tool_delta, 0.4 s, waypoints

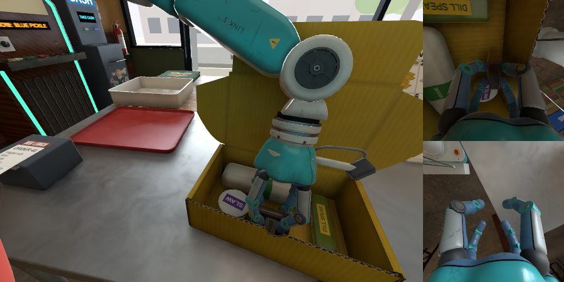R 379 127 -12, 3 98 22, 98 -8 19, 46, tips 0 -30 123, 29 0 123, 0 29 123, -30 0 123. L 96 246 153, -12 95 -30, 41 -23 -89, 28, tips 0 21 123, 20 0 123, 0 -20 123, -22 0 123. Base. Head 34 34. Camera 301, 0 56 83, 100 0 0

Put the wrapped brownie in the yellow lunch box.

R500500500500500500501t500500500i500500500m500500500r500500500 L499500501499500500508t500505500i505500500m500495500r495500500 B500500500
